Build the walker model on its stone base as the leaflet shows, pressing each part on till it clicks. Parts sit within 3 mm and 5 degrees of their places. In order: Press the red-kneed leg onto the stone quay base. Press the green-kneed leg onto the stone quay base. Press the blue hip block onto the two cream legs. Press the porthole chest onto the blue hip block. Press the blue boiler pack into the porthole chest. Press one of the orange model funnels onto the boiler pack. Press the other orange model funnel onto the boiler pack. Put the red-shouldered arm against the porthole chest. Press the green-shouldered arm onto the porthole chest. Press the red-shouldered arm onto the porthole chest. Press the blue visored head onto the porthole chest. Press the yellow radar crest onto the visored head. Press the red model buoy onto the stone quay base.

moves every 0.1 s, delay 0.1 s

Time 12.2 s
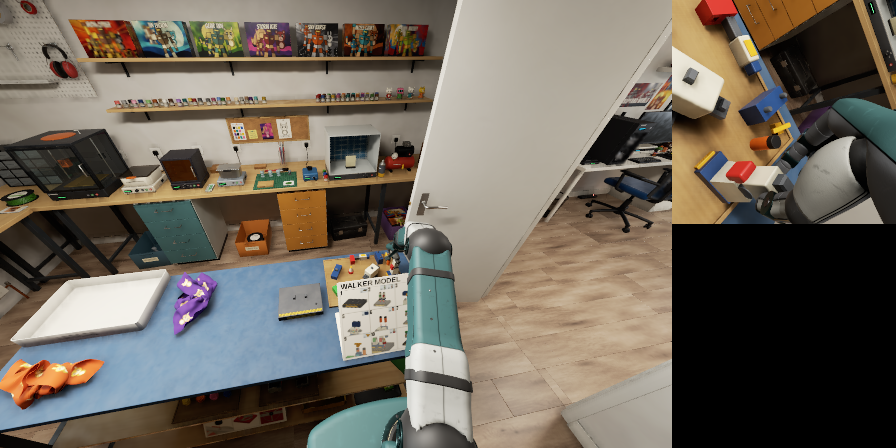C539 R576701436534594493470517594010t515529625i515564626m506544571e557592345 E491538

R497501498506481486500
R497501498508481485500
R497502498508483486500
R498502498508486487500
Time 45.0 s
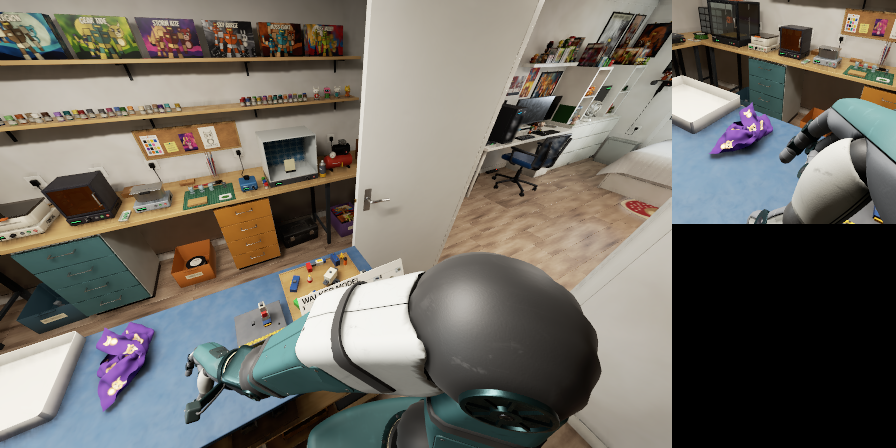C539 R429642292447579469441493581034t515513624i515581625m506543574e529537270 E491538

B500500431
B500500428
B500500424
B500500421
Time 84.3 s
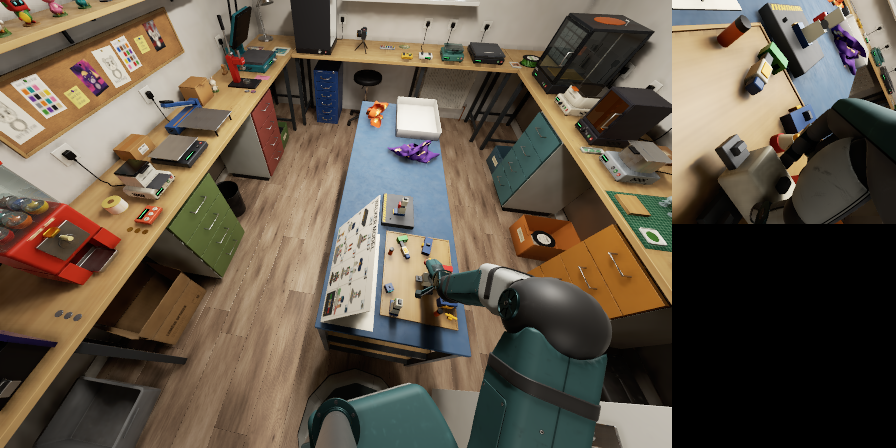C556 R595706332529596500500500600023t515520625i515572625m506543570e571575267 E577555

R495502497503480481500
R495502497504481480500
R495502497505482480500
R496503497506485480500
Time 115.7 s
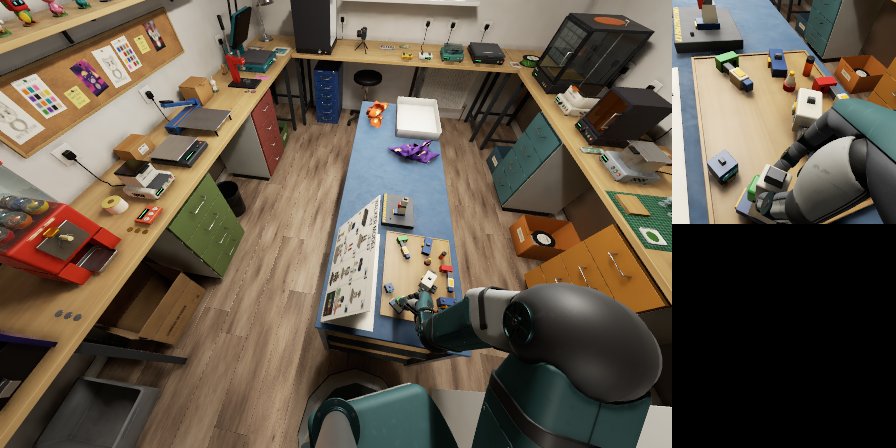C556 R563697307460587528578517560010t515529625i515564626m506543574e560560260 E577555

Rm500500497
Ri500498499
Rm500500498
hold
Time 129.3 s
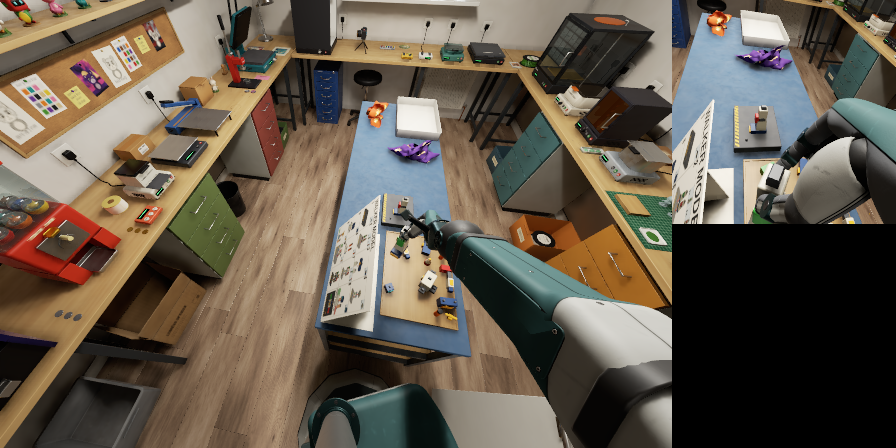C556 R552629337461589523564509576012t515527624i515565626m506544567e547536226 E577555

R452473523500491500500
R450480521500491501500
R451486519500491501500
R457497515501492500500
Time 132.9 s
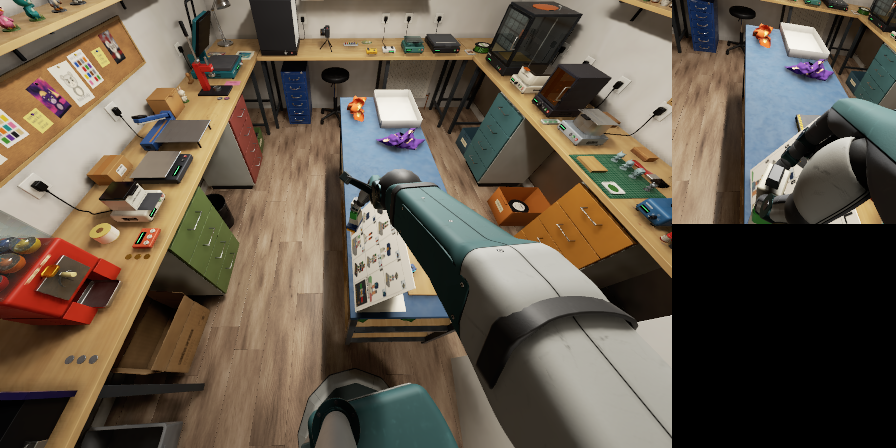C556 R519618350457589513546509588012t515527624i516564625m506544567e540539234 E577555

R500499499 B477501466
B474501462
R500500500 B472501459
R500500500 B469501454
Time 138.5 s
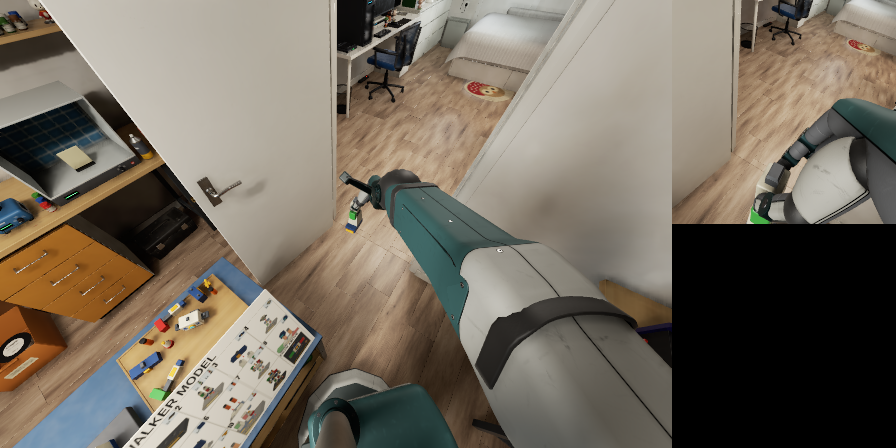C556 R519618350457589513546509588012t517527624i515565625m506544567e540539234 E577555

Rt500505499
hold
hold
hold
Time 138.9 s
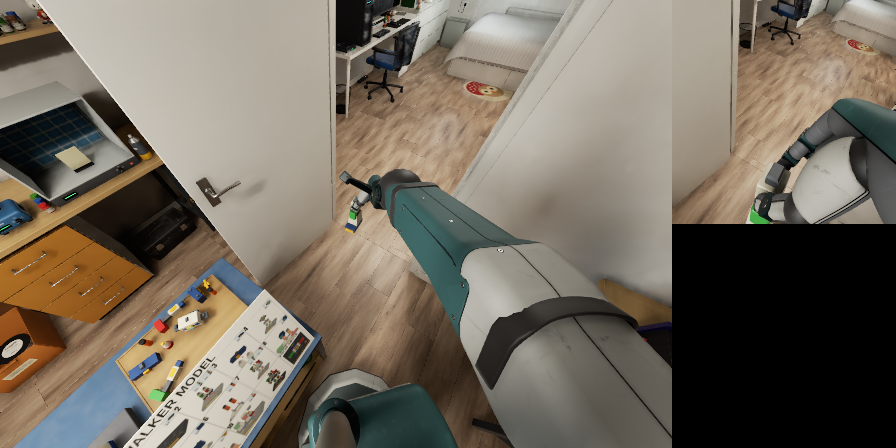C556 R519618350457589514546509588012t517527624i515565625m506544567e540539234 E577555

hold
Rt499505499 E500496
E500488
E500485
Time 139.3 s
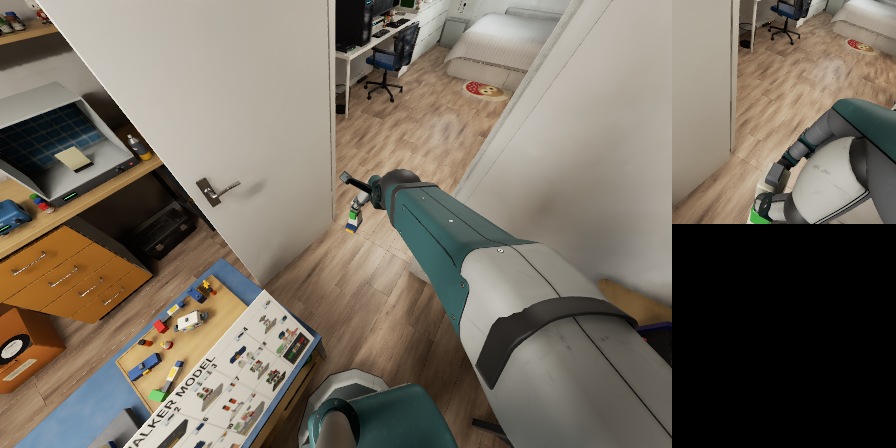C556 R519618350457589513546509588012t516527624i515565625m506544567e540539234 E577555

hold
hold
hold
hold
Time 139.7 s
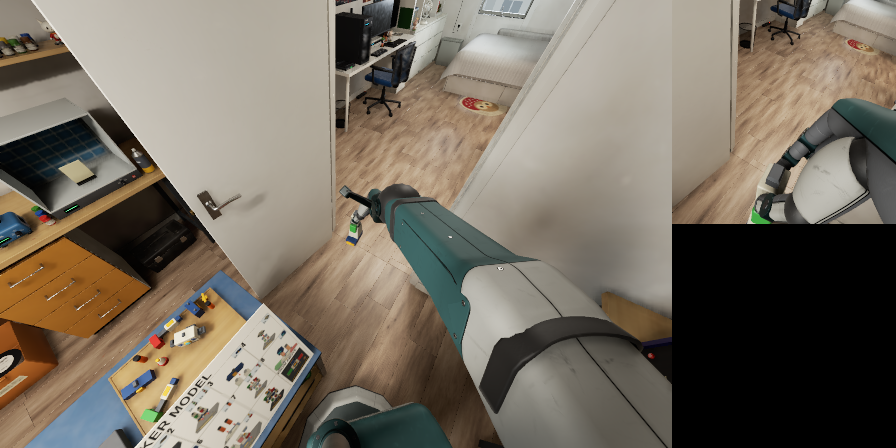C553 R519619350457589513546509588012t515527624i515565625m506544567e540540233 E577552

hold
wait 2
B500500501
B500500505
B500500511
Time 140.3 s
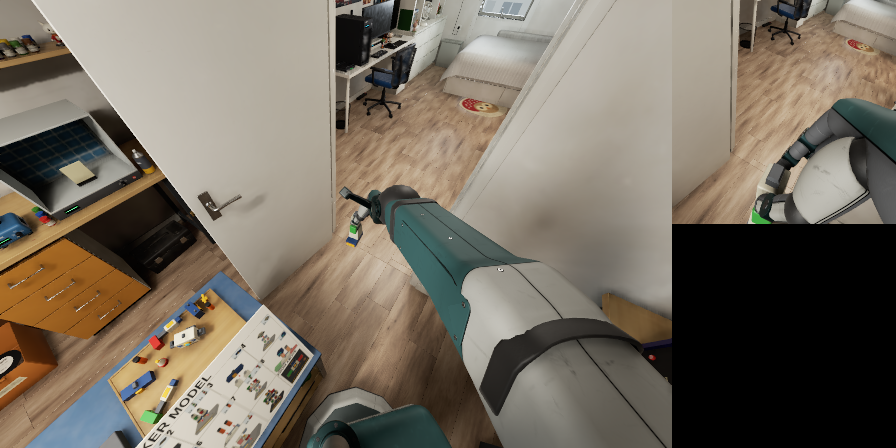C553 R519619350457589513546509588012t515527624i515565625m506544567e540540233 E577552

B500500518
B500500525
R499500500500500500500 B500500531
B500500537
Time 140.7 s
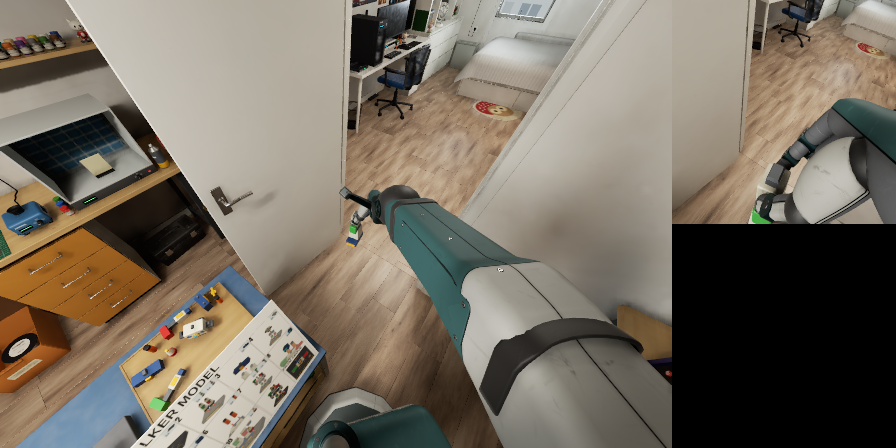C553 R519619350457589513546509588012t515527624i515565625m506544567e540540233 E577552

B500500543
R500499499 B500500550
B500500555
B500500560
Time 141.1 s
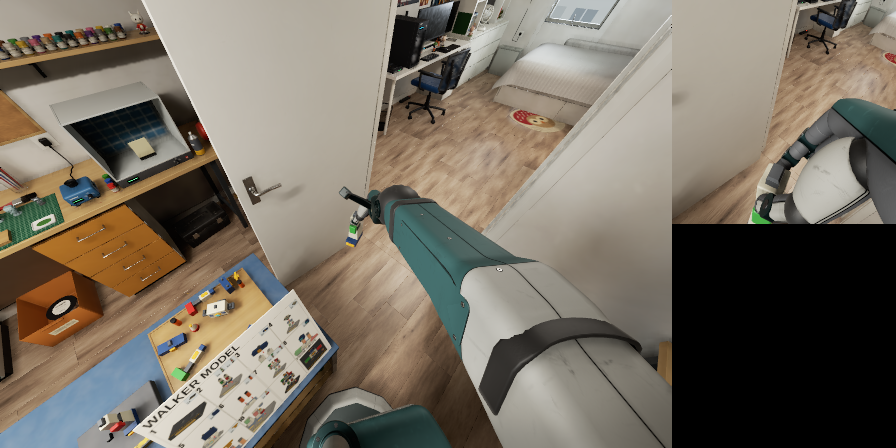C553 R519619350457589513546509588012t515527624i515565625m506544567e541540233 E577552

R499500500 B500500564
B500500569
B499500573
B499500577
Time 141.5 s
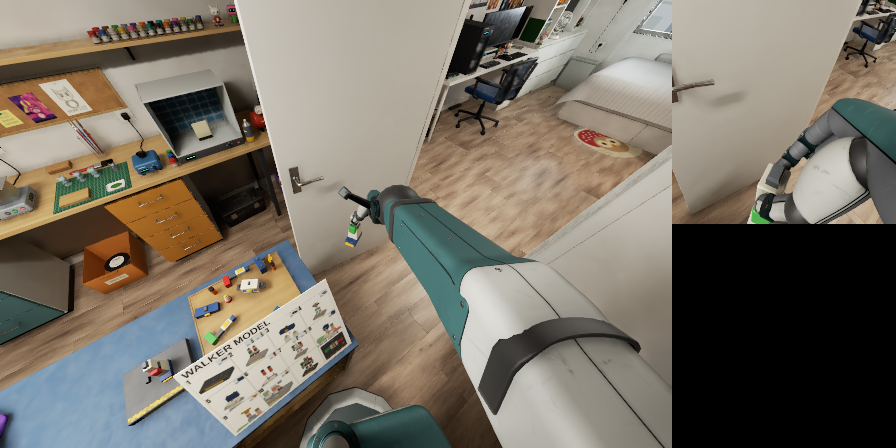C553 R518619350457589513546509588012t515527624i515565625m506544567e541540233 E577552

R499499499 B500500580
B500500583
B500500585
B500500587
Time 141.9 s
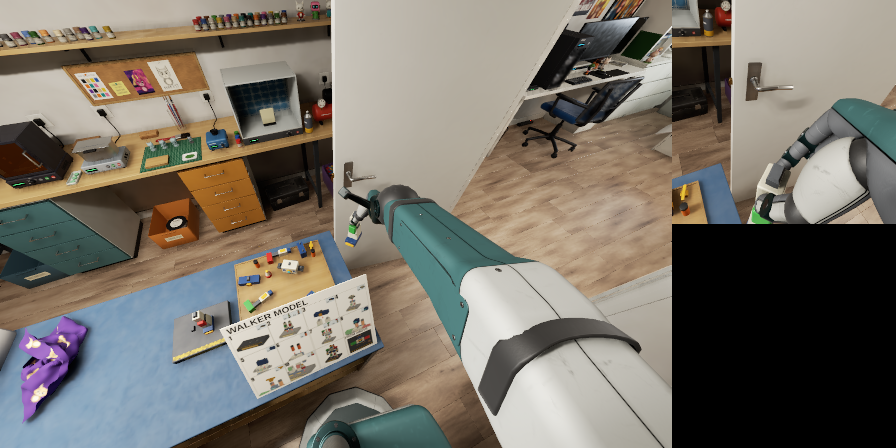C553 R518619350456589513546509588012t515527624i515565625m506544567e541540233 E577552

B500500588
B499500589
Rt499505499i501494499 B499500588
B500500588
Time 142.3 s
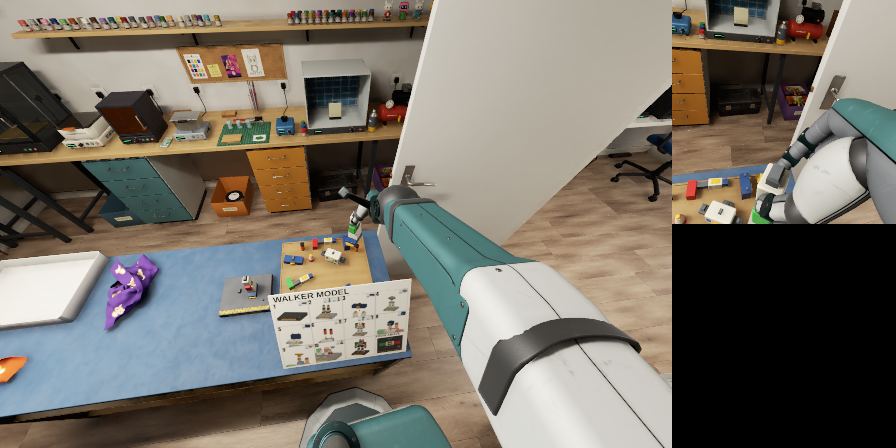C553 R518619350457589513546509588012t515527624i515565625m506544567e541540233 E577552

B500500588
B500500587
B500500585
B500500583
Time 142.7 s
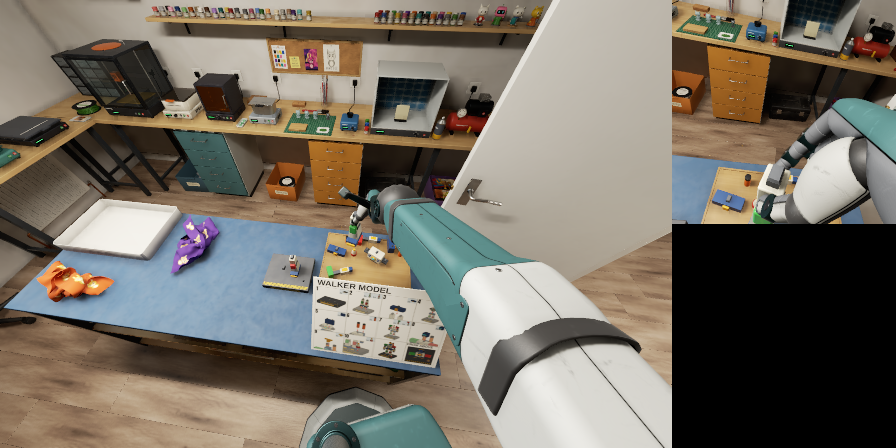C553 R518619350457589513546509588012t514527624i515565626m506544567e541540233 E577552

B499500579
B499500576
B500500572
B500500569
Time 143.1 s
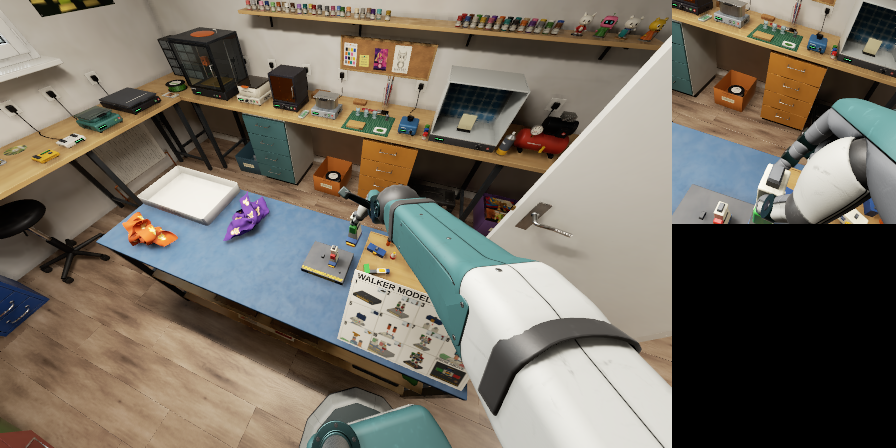C553 R518619350457589513546509588012t514527624i515565626m506544567e541540233 E577552

B500500564
B500500559
B500500553
R501500500 B500500548
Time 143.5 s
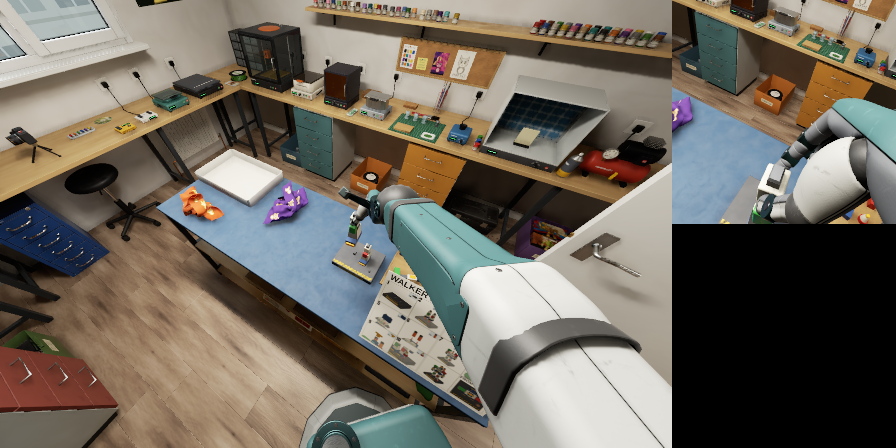C553 R518619350457589513546509588012t514527624i515565626m506544567e541540233 E577552

B500500542
R501499500 B500500536
Rt502505499 B500500529
B500500523
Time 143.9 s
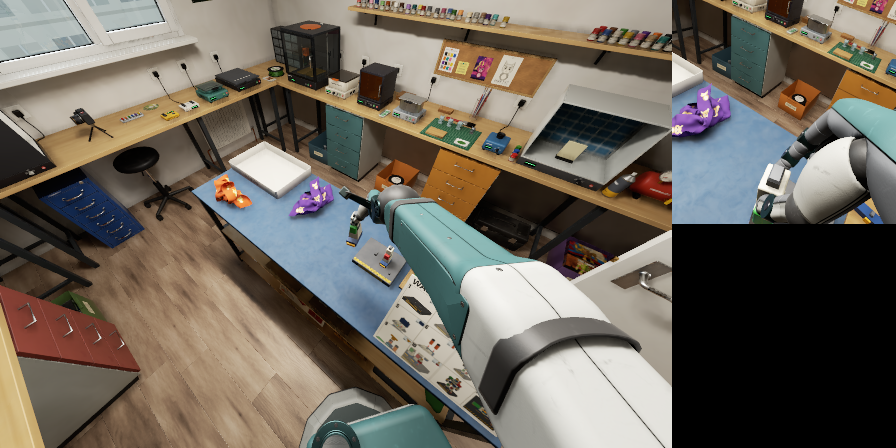C553 R519619350457589513546509588012t514527624i515565626m506544567e540540233 E577552

B500500517
R501500499 B499500510
hold
hold
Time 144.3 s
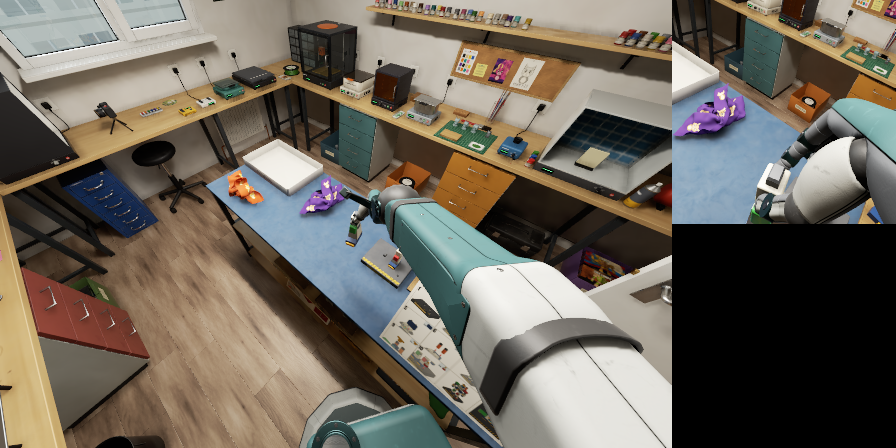C553 R519619350457589513546509588012t515527624i515565626m506544567e540540233 E577552

hold
R507507505501502501500
R513516510501503501500
R519524516501505501500
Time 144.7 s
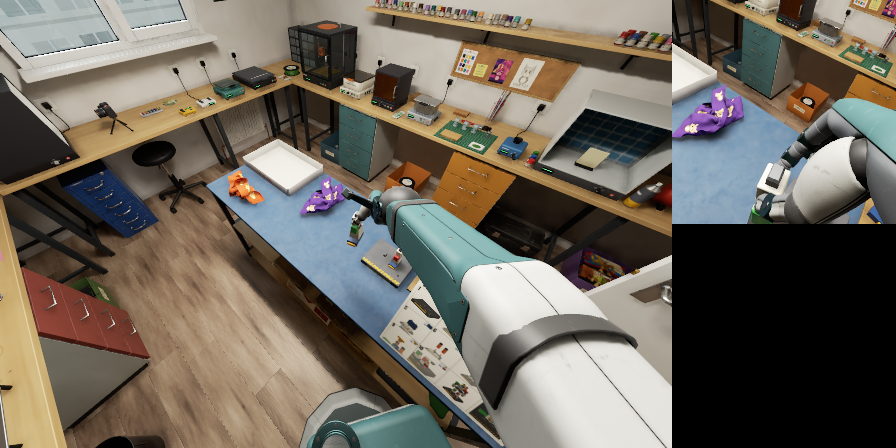C553 R521621351457589515548509587012t515527624i515565626m506544567e540540234 E577552

R524530519501506501500
R529535520502506501500
R531539521502506501500
R532541520502507501500
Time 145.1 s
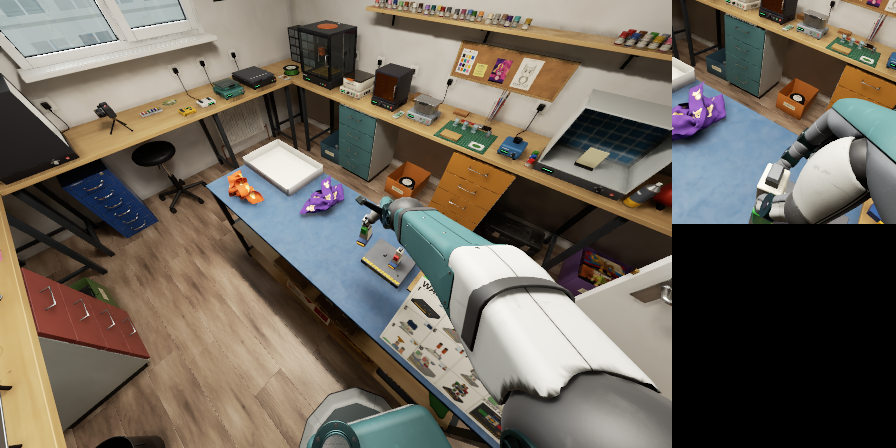C553 R531634359457588520554508583012t515527624i515565626m506544567e542545243 E577552

R532542519501506501500
R531542518501506501500
R531543516502506501500
R530545515502505500500
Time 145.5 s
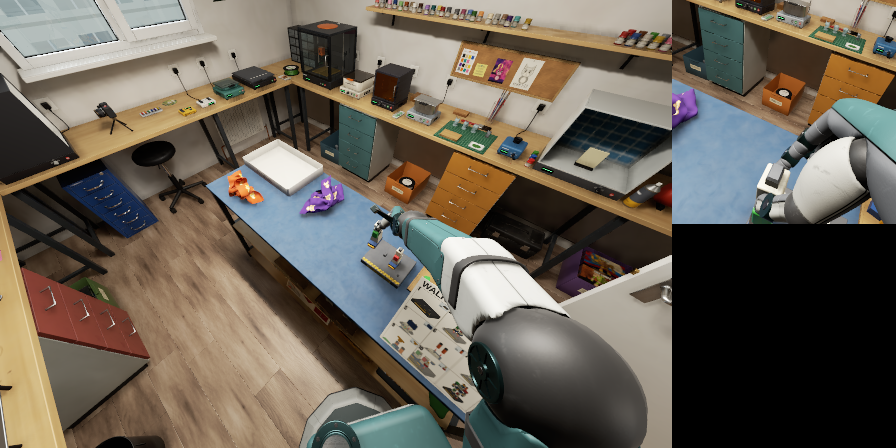C553 R543652367457587524562508578012t515527624i515565626m506544567e546555255 E577552

R529546513502505500500
R526545511501505500500
R523543509501504500500
R517539507501503500500
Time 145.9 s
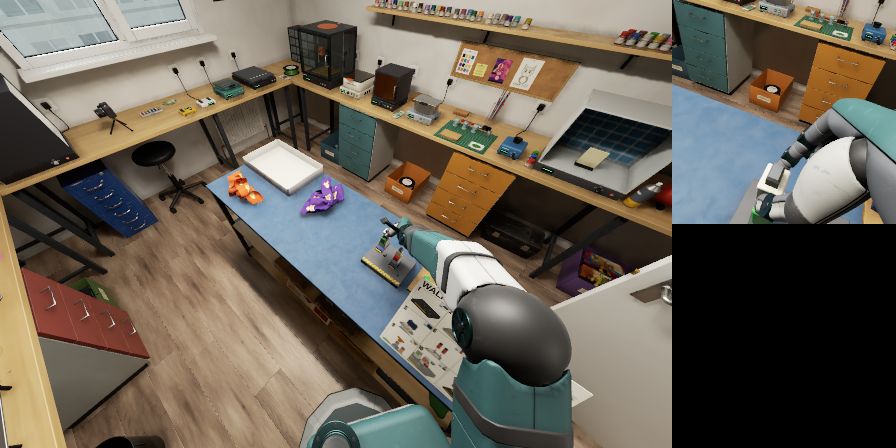C553 R553671373459587528567507574012t515527624i515565626m506544567e551567266 E577552

R513535504501502500500
R508528502
R505521501
R502511500
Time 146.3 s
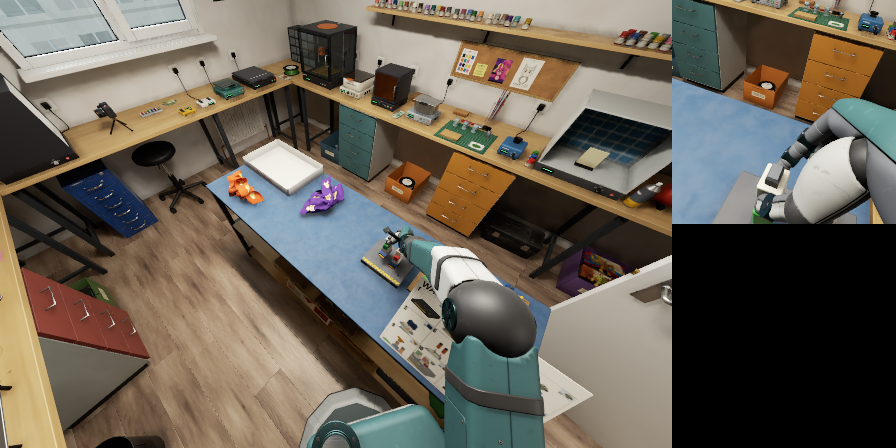C553 R558685375459586530568507573012t515527624i515565626m506544567e553578272 E577552

R501504499
hold
hold
R501502501
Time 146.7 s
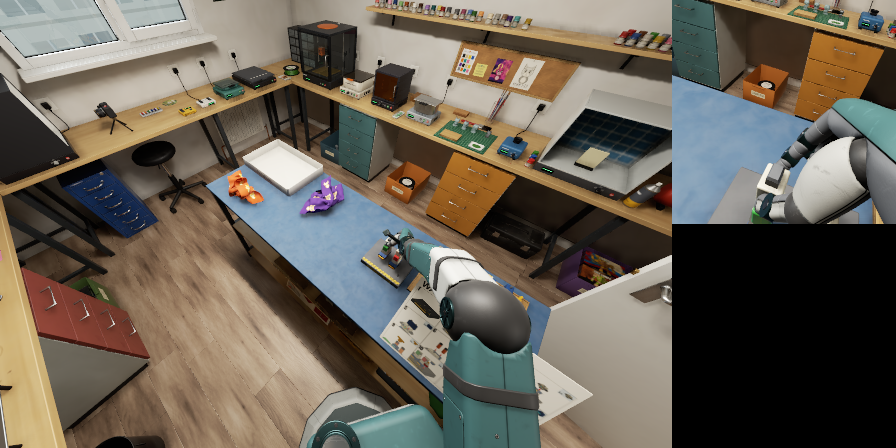C553 R558687375460586530568507573012t515527624i515565626m506544567e554580273 E577552

R502504501500500500500
R502505500
R501504500
R500503500
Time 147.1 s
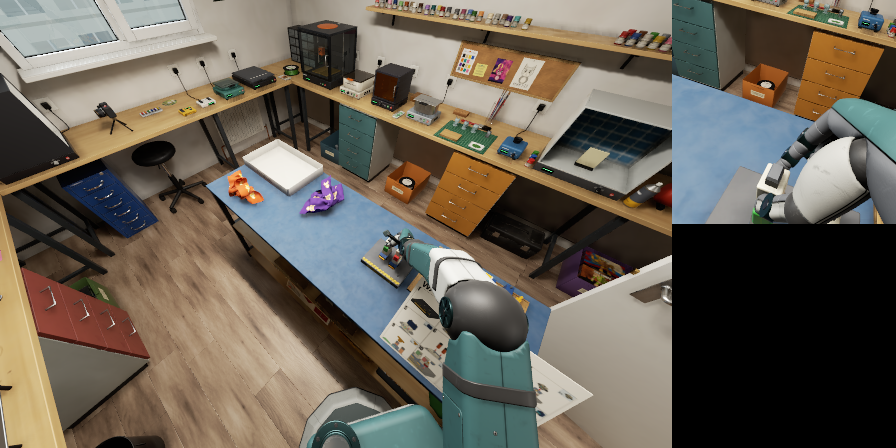C553 R559688375460586530568506573012t515527624i515565626m506544567e554581273 E577552

R500502500
R500502499
R500502499
R500502499t500505499
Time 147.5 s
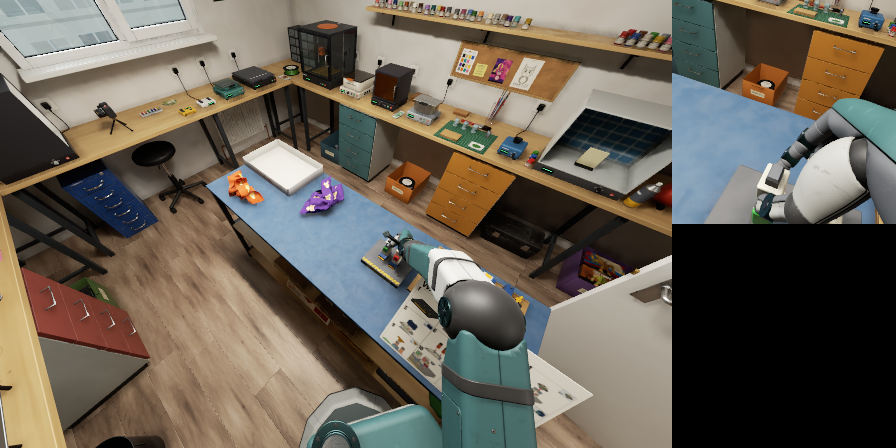C553 R559690375460586530568506573012t515527624i515565626m506544567e554582274 E577552

R500502500
R500502500
hold
hold
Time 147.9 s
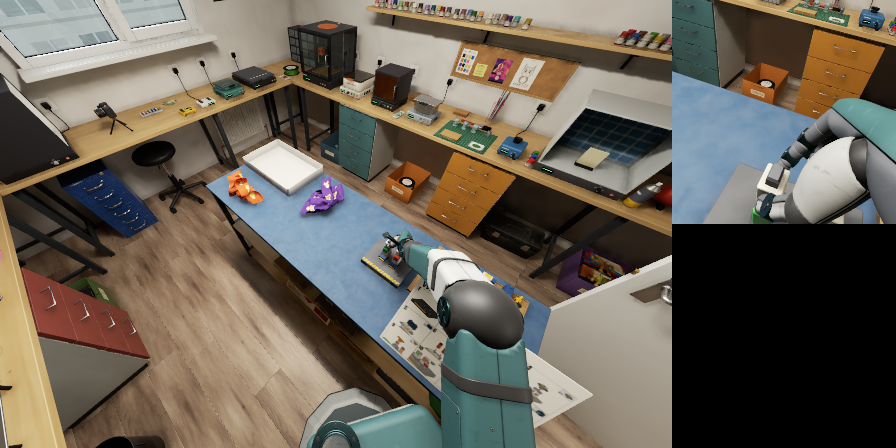C553 R559690375460586530568507573012t515527624i515565626m506544567e554583274 E577552

hold
Rt501516496i503484495
Rt503531488i506469486
Rt506545476i509457474m500500499
Rm500501498
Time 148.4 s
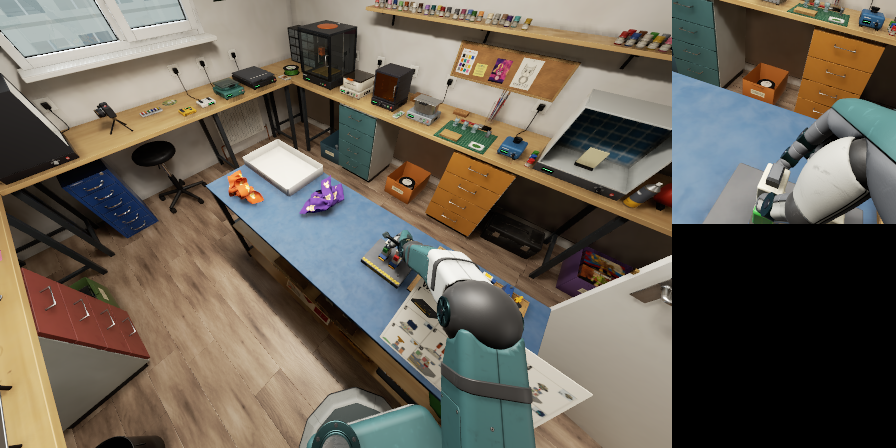C553 R559690375460586530568506573010t515529624i515563625m506544567e554583274 E577552

Rt506544476i509456474
Rm500501498
Ri509455473m500500498
R500502499501501501500
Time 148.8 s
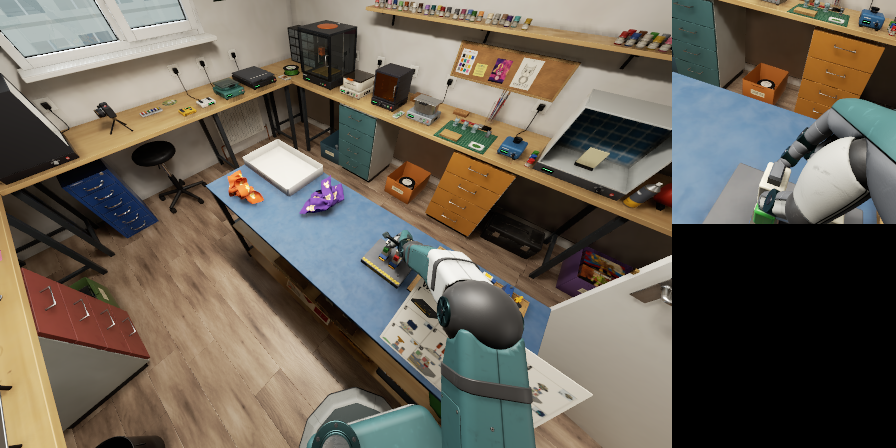C553 R559690375460586530568506573009t514531623i516564626m507545564e554583274 E577552

R500504499
R500506499501501501500
R500506499
R499507499
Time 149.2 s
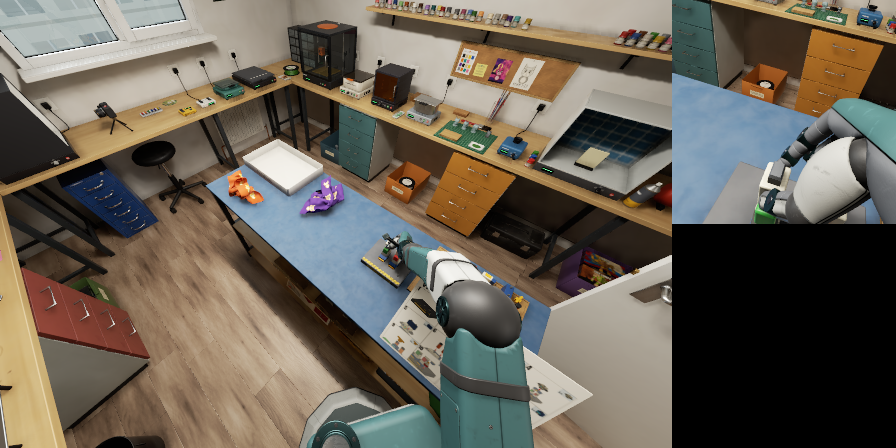C553 R559692375459585532569506572009t514531623i516565626m507545563e554584275 E577552

R500510499
R500512499t507541478i509454472
R500513499
hold
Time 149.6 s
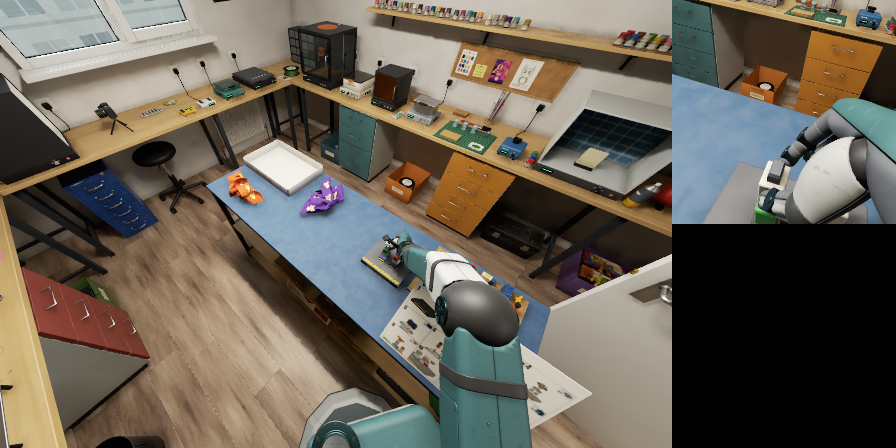C553 R559693376459585533569505572009t515531623i516565626m507545563e554585276 E577552

R500511500
R500506500
R500501500
R500498500499500500500
R500496500
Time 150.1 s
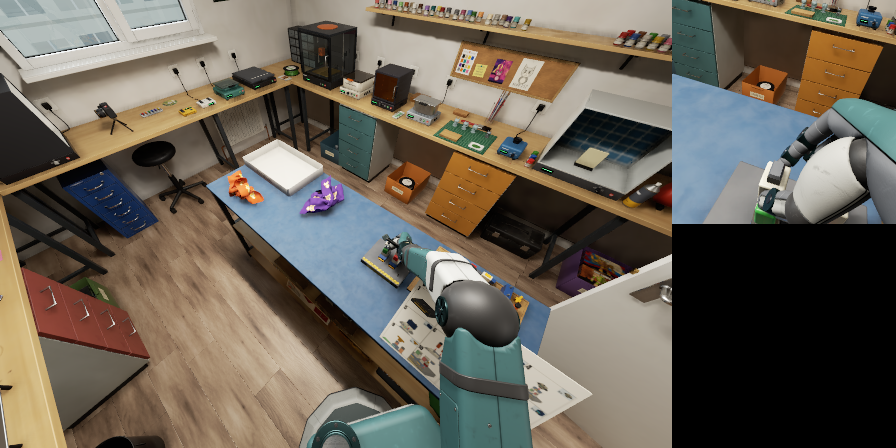C553 R559692375459585532569506572009t515531623i516565626m507545563e554584275 E577552

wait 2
Rt505533485i506464482
R500498499t502512496i502487496
Rt500499500i500501500
Rt500497500i500503500
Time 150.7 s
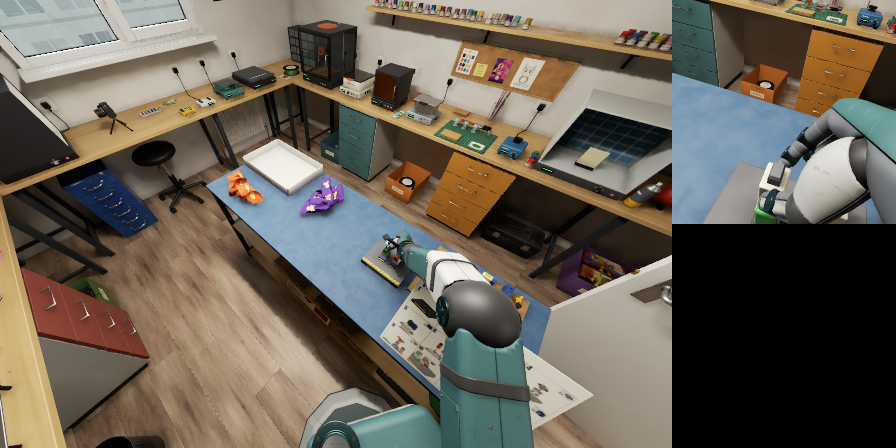C553 R559692375459586532569506572009t514530623i516565626m507545563e554584274 E577552

Rt500496500i500505500
Rt501486500i500513499m500499505
R500501500m500500506
R500501500t501492501i499506500m500500506
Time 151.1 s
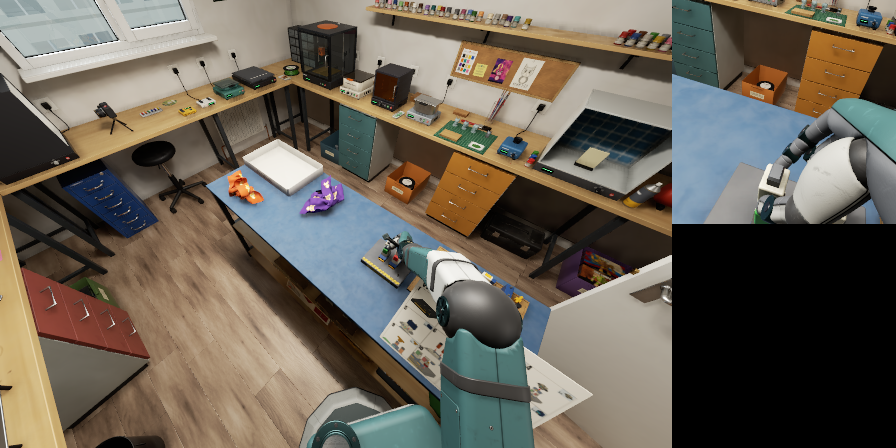C553 R559692375459585532569506572018t514525624i516571626m507544564e554583275 E577552

Rm500500506
Ri500498500m500499505
R502494498
R506484497500501500500i500499500m500500502
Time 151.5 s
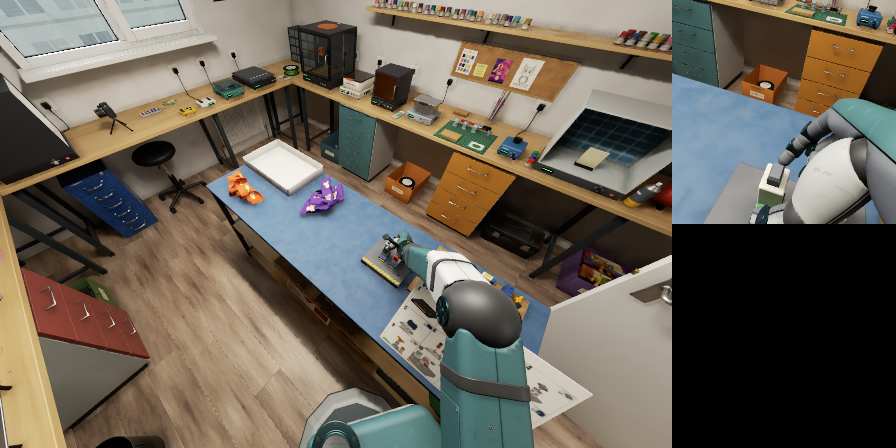C553 R559692375459585532569506572029t515517624i515577626m507544572e554584275 E577552

R515474495500502500500
R527469494498503499500
R540472493497504499500t500495500i500505500
R550479492495505498500
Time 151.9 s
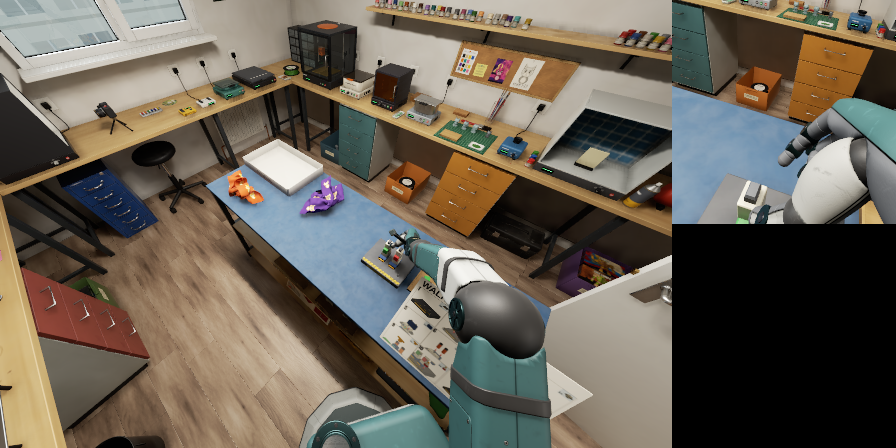C553 R565683373461586533571506570028t515517625i515577625m507544574e556577271 E577552

R555489490494505498500
R557496489494505498500
R557505488494505498500
R557511487494505498500
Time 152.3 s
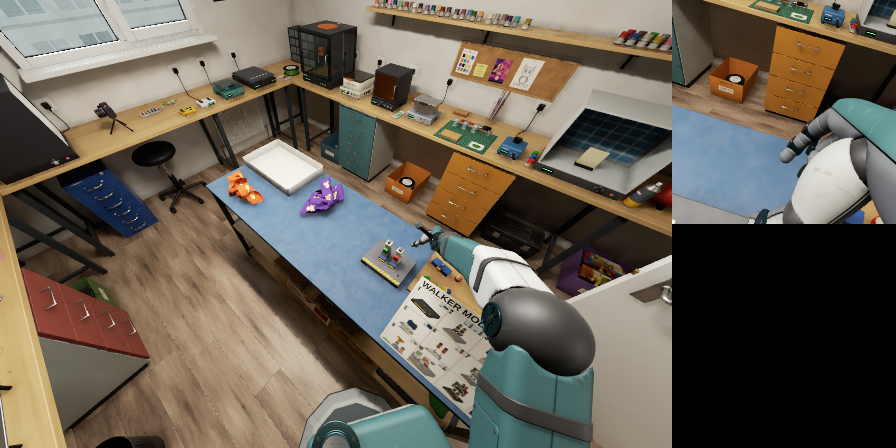C553 R586677370465589529577509564035t515512625i515581625m507544574e565574267 E577552

R555518485494504498500
R552525484495504499500
R544531486496504499500
R535536488497503499500
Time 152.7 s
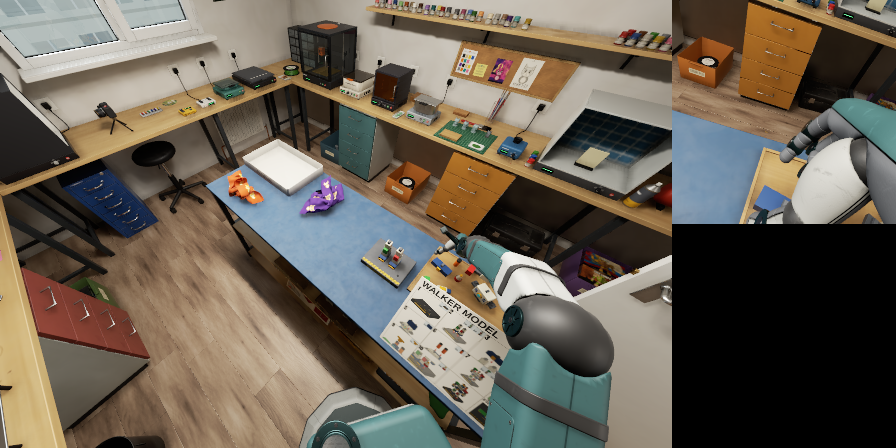C553 R609684364469592523581513558035t515512625i515582625m507544574e575581267 E577552

R524537492498502499500
R514534495499501500500
R506524498
R502511499
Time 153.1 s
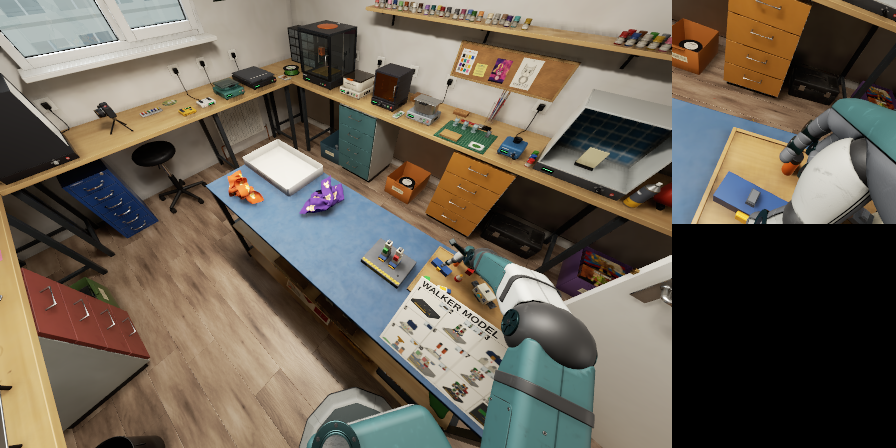C553 R619699361470593521582515555035t515512625i515582625m507544574e581592269 E577552

hold
hold
R500500499500500500500
hold
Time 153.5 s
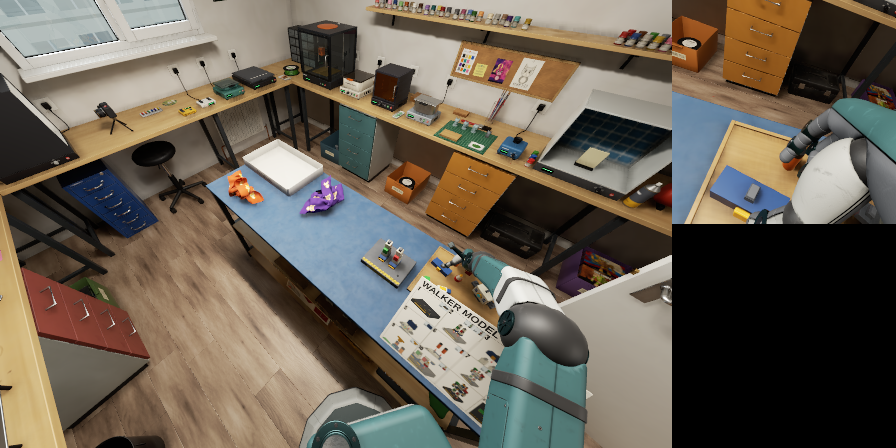C553 R620702360470593521582514555035t515512625i515582625m507544574e582595270 E577552

R499505501t500504500i500497500
R498515502t501512499i501490499m500500498
R496524503500499500500t500506500i500496500m499500500
R495528504t500499500i500501500m500500501
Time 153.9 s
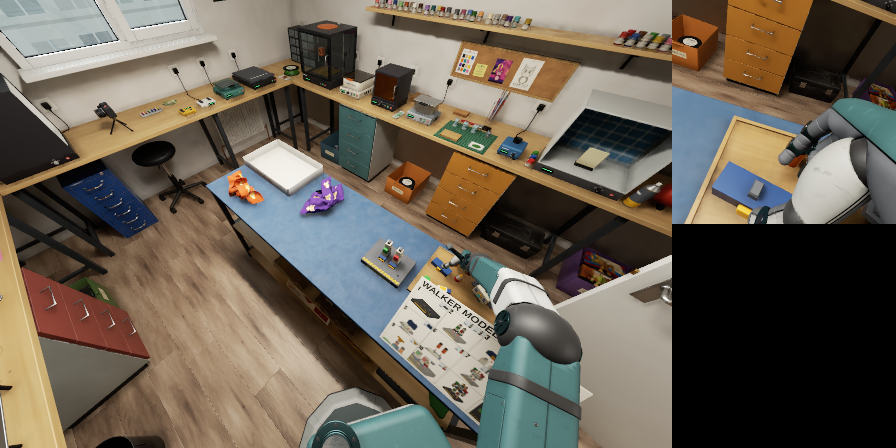C553 R619706361470593521582515555026t515518624i516576625m507544573e582597271 E577552

R495526504500499500500i500504500
R496521503i500502500
R498514501
R499506500
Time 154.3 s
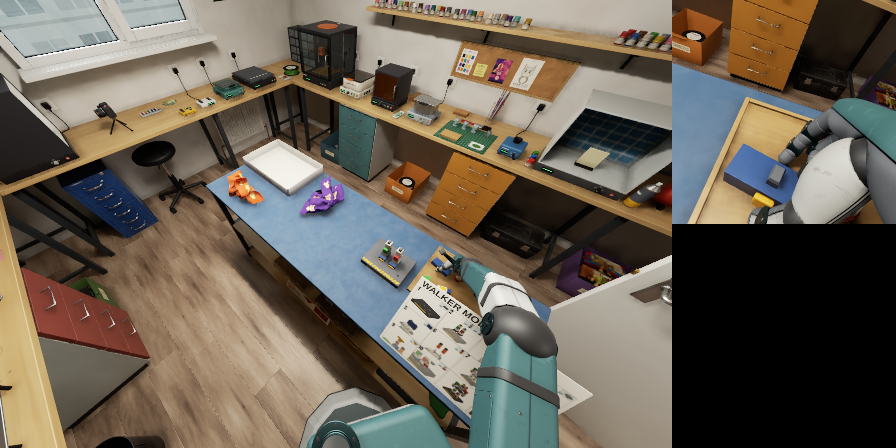C553 R617716362469593520582515556031t515515624i515579625m506544574e581606272 E577552

hold
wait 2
R500501500500500500500t501506500i500495500
Rt500506500
hold
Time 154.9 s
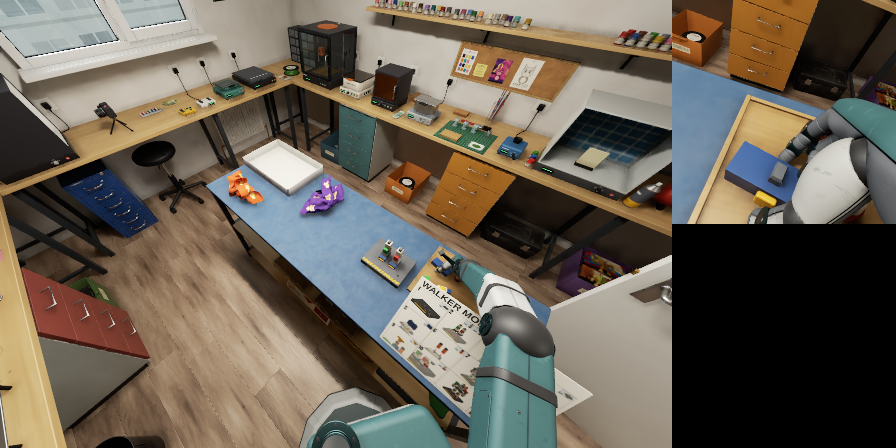C553 R617717362470593521582514556030t515516625i515578625m507544575e582607273 E577552

Rt500505500i500495500
Rt500504500
Rt500504500i499495500
Rt500499500i500495500
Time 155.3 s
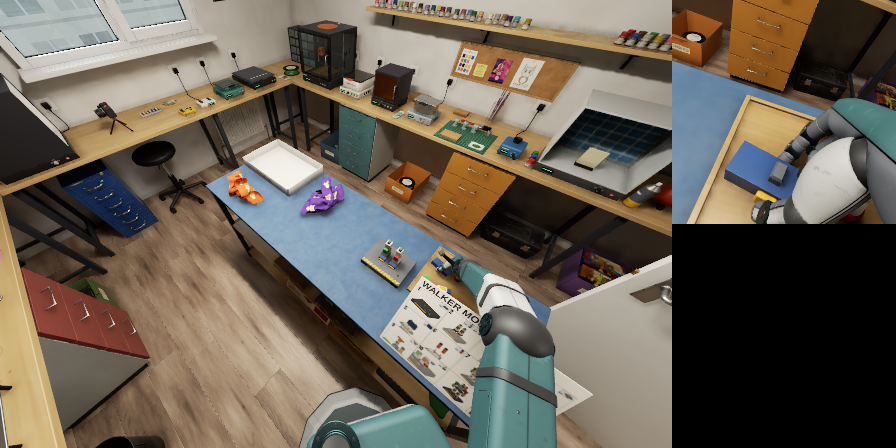C553 R617717362470593521582514556022t515522625i516574625m507544575e582607273 E577552

Rt500503499i500497499m500500499
Rm500500498
Rt500506499i500497499m500500497
Rt500504500m500500497
Rm500500497
hold
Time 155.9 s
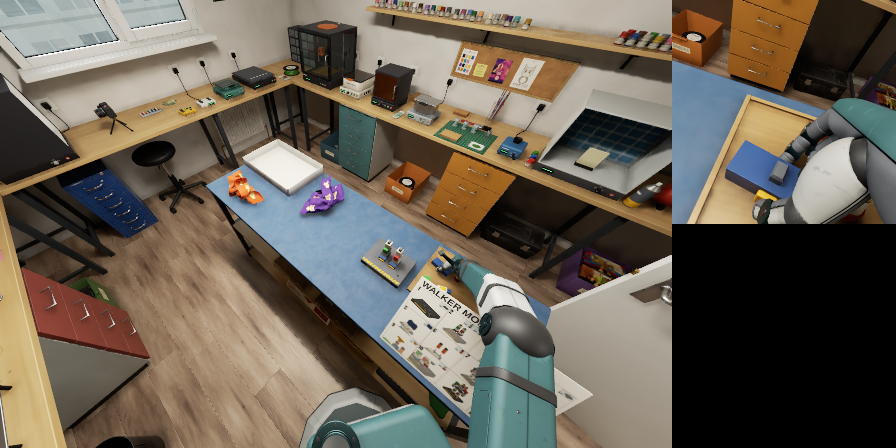C553 R617717362470593520582514556021t515523624i515573625m507544572e582607273 E577552

R500500499501501501500
R500500499502503501500
R500500499503505502500
R500500499504506502500
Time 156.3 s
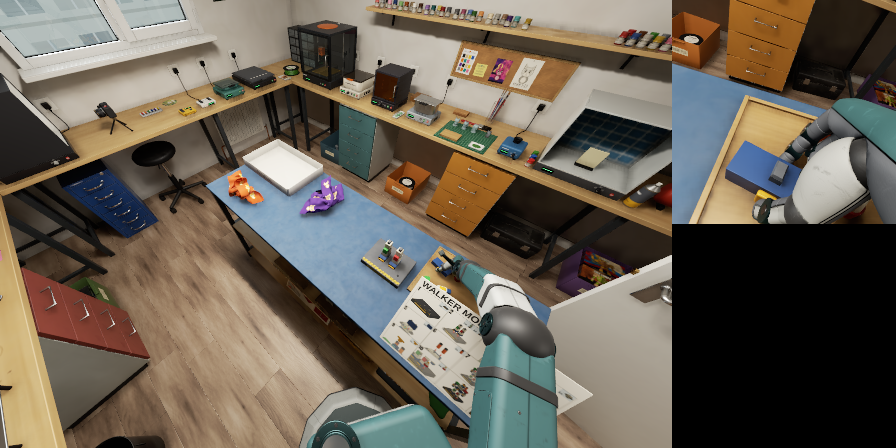C553 R617717362469592523583514554021t515523625i515573625m507544570e582607273 E577552

R500500499503505502500
hold
hold
Rt501504499i501495500
